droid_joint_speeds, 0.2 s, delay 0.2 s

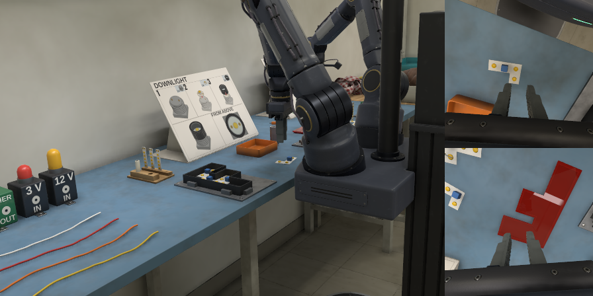R joints 20 25 -13 90 -14 56 -51, 433 -457 113, 0 0 -100, -45 89 0, 24. L joints -30 36 14 118 -33 46 84, 314 -8 87, 0 1 -100, -24 97 1, 24. Torso joints 468. Base. Camera -488 1276 486, 61 -75 -27, -78 -62 -6

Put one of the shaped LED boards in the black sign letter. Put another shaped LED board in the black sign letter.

[0.37, 0.32, -0.16, -0.70, 0.31, 0.24, 0.33, 0.78, -0.06, 0.16, -0.08, 0.02, -0.11, -0.21, 0.08, 0.78, 0.000, 0.000, 0.000, 0.00]
